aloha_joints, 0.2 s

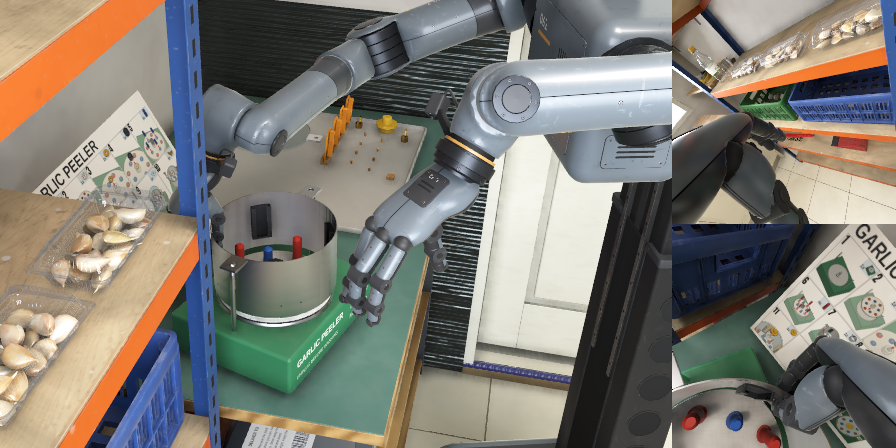R joints 64 19 -61 68 51 -81 62, 646 16 158, -36 3 -93, 93 -6 -36, 0, tips 17 38 122, 24 52 125, 6 52 123, -14 43 57. L joints 65 134 -65 123 -88 55 -134, 428 431 384, 0 -1 -100, -87 -50 1, 96, tips 17 13 122, 29 -106 123, 6 -107 125, -18 -107 121. Torso joints 741. Base. Camera 593 1201 958, -10 -83 -54, -99 10 3
[1.128, 2.341, -1.132, 2.143, -1.529, 0.967, -2.343, 1.00, 0.017, 0.013, 0.122, 0.029, -0.106, 0.123, 0.006, -0.107, 0.125, -0.018, -0.107, 0.121, 1.122, 0.330, -1.071, 1.188, 0.886, -1.413, 1.081, 0.00, 0.017, 0.038, 0.122, 0.024, 0.052, 0.125, 0.006, 0.052, 0.123, -0.014, 0.043, 0.057, 0.741, 0.000, 0.000, 0.000]

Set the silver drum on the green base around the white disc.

[1.128, 2.344, -1.133, 2.146, -1.529, 0.965, -2.344, 1.00, 0.017, 0.013, 0.122, 0.029, -0.106, 0.123, 0.006, -0.107, 0.125, -0.018, -0.107, 0.121, 1.125, 0.321, -1.070, 1.169, 0.898, -1.417, 1.070, 0.00, 0.021, 0.066, 0.108, 0.022, 0.032, 0.114, 0.006, 0.040, 0.115, -0.013, 0.043, 0.057, 0.741, 0.000, 0.000, 0.000]
